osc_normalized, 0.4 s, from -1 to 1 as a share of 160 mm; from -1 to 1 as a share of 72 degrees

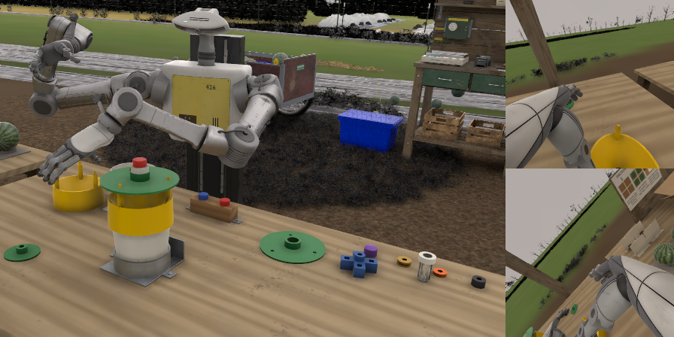R 430 -374 1131, 75 62 -25, 58 -79 -21, 104, tips 9 -10 133, 25 112 135, 7 113 135, -11 113 131. L 718 -180 898, -12 -43 -90, -96 27 0, 104, tips 6 39 115, 25 -142 112, 7 -142 112, -11 -143 109. Base. Camera 1828 487 1348, -93 -16 -33, -18 98 5

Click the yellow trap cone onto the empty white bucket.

[-0.001, 0.005, 0.002, 0.000, 0.000, 0.000, -1.00, 0.000, 0.000, 0.000, 0.000, 0.000, 0.000, 0.000, 0.000, 0.000, 0.000, 0.000, 0.000, -0.161, 0.235, -0.001, 0.006, -0.001, 0.040, -1.00, 0.000, 0.000, 0.000, 0.000, 0.000, 0.000, 0.000, 0.000, 0.000, 0.000, 0.000, 0.000, 0.000, 0.000, 0.000]
